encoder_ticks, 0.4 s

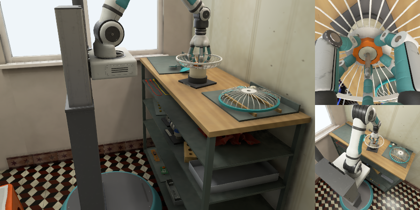R joints -9 23 110 0 47 77, 548 83 1021, -1 0 -100, 38 -92 0, 48, tips 0 -32 146, 31 -11 146, 20 25 146, -17 27 146, -30 -9 146. Torso joints 742. Base. Camera -49 -1188 1359, 25 88 -40, 96 -27 0
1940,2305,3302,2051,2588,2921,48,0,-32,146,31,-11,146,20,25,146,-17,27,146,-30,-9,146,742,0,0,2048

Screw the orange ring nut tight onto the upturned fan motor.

1938,2305,3301,2047,2590,3129,33,0,-9,134,0,2,128,-2,1,128,-3,-3,128,2,-3,128,742,0,0,2048
